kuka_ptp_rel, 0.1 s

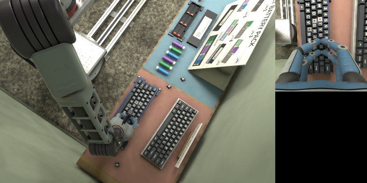R joints 34 56 93 -151 -50 123, 696 -230 54, 1 44 -90, 100 -1 1, 0, tips 18 -8 146, 18 8 147, -18 10 146, -18 -8 147. Torso joints 546. Camera 771 -305 926, -13 23 -97, 84 54 2

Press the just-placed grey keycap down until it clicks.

PTP_REL {A1 0.00, A2 0.11, A3 -0.03, A4 0.03, A5 0.07, A6 -0.05}
GRIP(0.0)
SET_middle({middle_x 0.0, middle_y -1.2, middle_z 0.0})
